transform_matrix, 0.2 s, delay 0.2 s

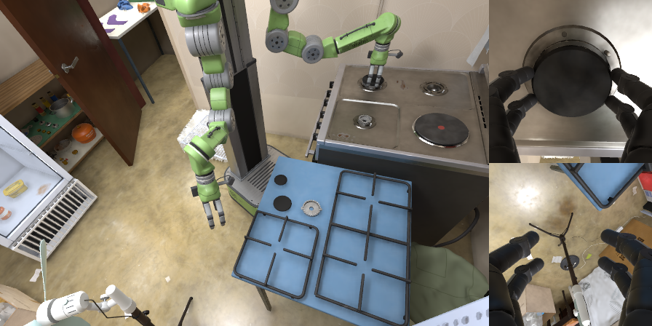R 387 -536 888, 25 -27 -93, 89 -32 33, 69, tips 18 -43 147, 18 42 147, -18 42 147, -18 -42 147. L 389 477 869, 0 0 -100, 42 -91 -1, 86, tips 19 53 147, 18 -49 147, -18 -49 147, -18 52 146. Base. Camera 846 -653 1659, -55 34 -76, 68 72 -16
right matrix: 0.387 0.888 0.250 0.387 0.908 -0.318 -0.275 -0.536 -0.164 0.333 -0.929 0.888; gripper: 0.069; thumb: 0.018 -0.043 0.147; index: 0.018 0.042 0.147; middle: -0.018 0.042 0.147; ring: -0.018 -0.042 0.147
left matrix: 0.906 0.424 -0.005 0.389 0.424 -0.906 0.004 0.477 -0.003 -0.005 -1.000 0.869; gripper: 0.086; thumb: 0.019 0.053 0.147; index: 0.018 -0.049 0.147; middle: -0.018 -0.049 0.147; ring: -0.018 0.052 0.146
base: 0.000 0.000 0.000

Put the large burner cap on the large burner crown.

right matrix: 0.386 0.888 0.251 0.387 0.908 -0.318 -0.274 -0.536 -0.164 0.334 -0.928 0.888; gripper: 0.070; thumb: 0.018 -0.043 0.146; index: 0.018 0.043 0.147; middle: -0.018 0.043 0.147; ring: -0.018 -0.043 0.147
left matrix: 0.906 0.424 -0.003 0.389 0.424 -0.906 0.005 0.477 0.000 -0.006 -1.000 0.867; gripper: 0.092; thumb: 0.019 0.056 0.147; index: 0.018 -0.053 0.147; middle: -0.018 -0.053 0.146; ring: -0.018 0.056 0.146
